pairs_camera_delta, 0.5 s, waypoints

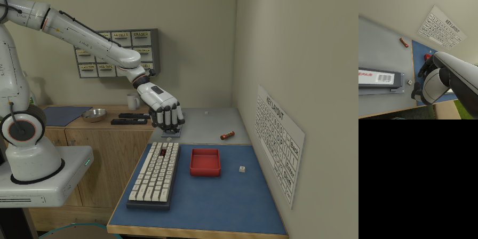R -46 45 879, 6 93 36, 84 15 -52, 8, tips 24 46 155, 25 88 157, 9 62 105, -14 57 93, -30 56 84. Base. Camera 412, -4 -93 -37

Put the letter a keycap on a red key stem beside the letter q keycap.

position x=+2 y=+7 z=+10 rotation rx=+0.6 ry=+0.9 rz=+0.7 grip=+1 thumb thumb_x=+0 thumb_y=+0 thumb_z=+0 index index_x=+0 index_y=+0 index_z=+0 middle middle_x=+0 middle_y=+0 middle_z=+0 ring ring_x=+0 ring_y=+0 ring_z=+0 little little_x=+0 little_y=+0 little_z=+0 | base forward=+0 left=+0 turn_left=+0.0
